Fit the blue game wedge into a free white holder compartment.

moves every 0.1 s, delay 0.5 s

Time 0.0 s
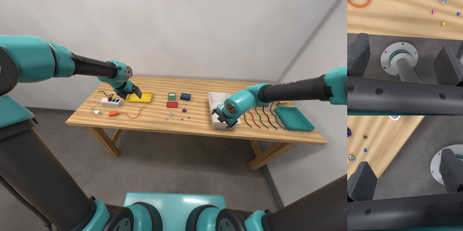C547 R568622358505592540564528428094 L440611394525592531597478487094

hold
R498500502501498499500
R496501504503495498500
R493502506505491497500
R491503508506488495500
R489504510507486495500
R488504511508485495500
R489504510507485495500
R488505510507485496500
R488505511507484496500
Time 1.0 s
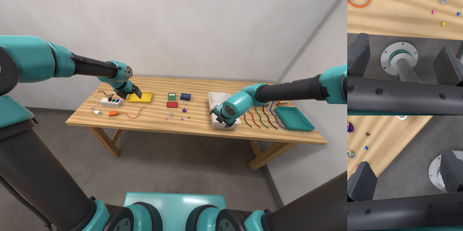C547 R565623360504589545572529436094 L440611394525592531597478487094

R487505511507484496500
R488506510506484496500
R487506510506483497500
R487507511505483497500
R487507510505484497500
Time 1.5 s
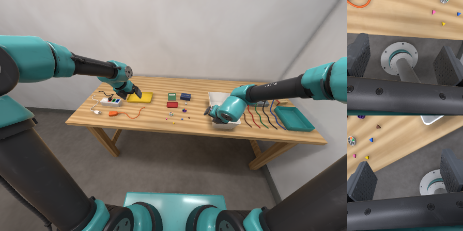C547 R558625366496581558590528467094 L440611394525592531597478487094

R488508510505483497500
R487507511504483498500
R488508511504484498500
R487509510504483497500
R487509510503482497500
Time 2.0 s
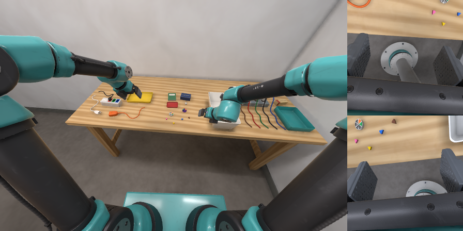C547 R551629372482576563597524499094 L440611394525592531597478487094

R487508510502483497500
R487508509502483497500
R488509510502483497500
R488510510502483497500
R487510509502483497500
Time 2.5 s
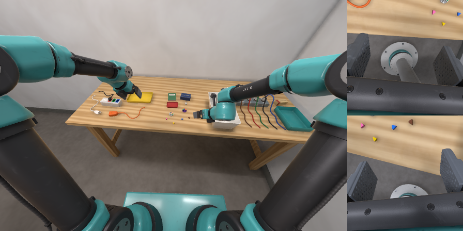C547 R545633377467572560594518529094 L440611394525592531597478487094

R488510509501483496500
R488510509501483496500
R488511508500483496500
R488512508500483495500
R488511509501483495500
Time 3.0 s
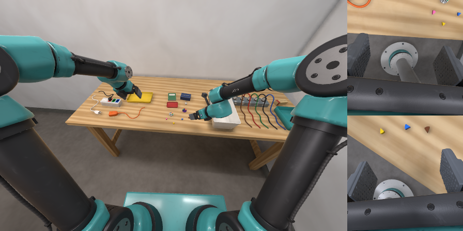C547 R538638383452573550580512559094 L440611394525592531597478487094

R488512509500483494500
R488512508500484494500
R488512508500484494500
R490512507500485493500
R489512507499485493500
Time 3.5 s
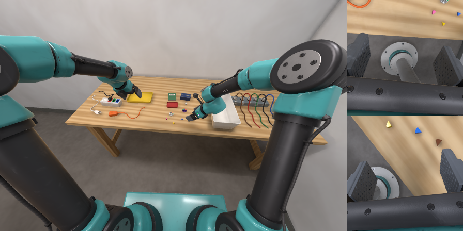C547 R531644387445577533557506582094 L440611394525592531597478487094

R491510506499487494500
R493509505500489494500
R494507504500492496500
R495505503500494497500
R498503502500497498500
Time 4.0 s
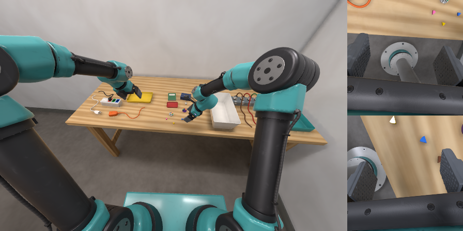C547 R525652392448584514527501596094 L440611394525592531597478487094

hold
hold
R500500500500500500500
hold
hold
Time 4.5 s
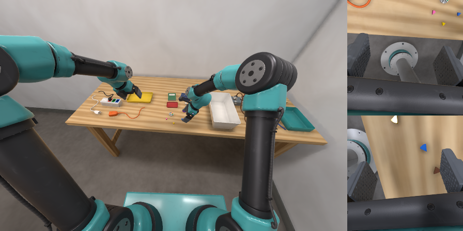C547 R522655394452588507513500599094 L440611394525592531597478487094

R497506504499500497460
R494514508498500494460
R490520512498499491460
R490522514499499489460
R490522513499500490460
R492518512500501492467
R493514509501501493500
R495510506501501495500
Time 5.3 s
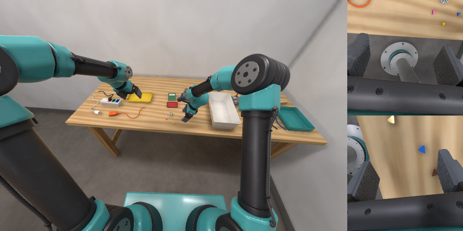C547 R521658396457590505513501599081 L440611394525592531597478487094

R497506503
R499502502500500499500
hold
hold
hold
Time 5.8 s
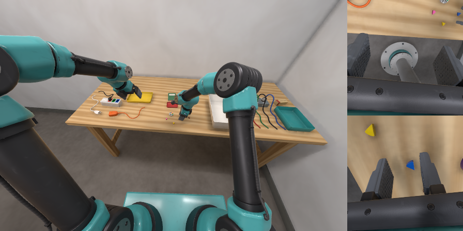C547 R516668403472596503513500599036 L440611394525592531597478487094

R501504499500499500491
R501508499
R501509500
R500507500
hold
hold
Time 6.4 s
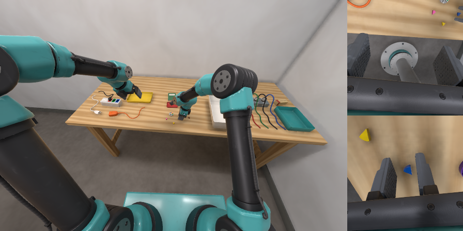C547 R515670404475597503514500599030 L440611394525592531597478487094

hold
R500500500500500500497
R500500500500500500496
hold
R500500500500500500497
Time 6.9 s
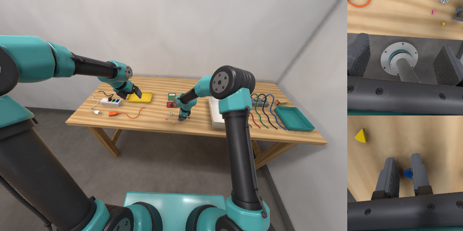C547 R515673403475597503513500599021 L440611394525592531597478487094

hold
R500500500500500500497
hold
hold
hold
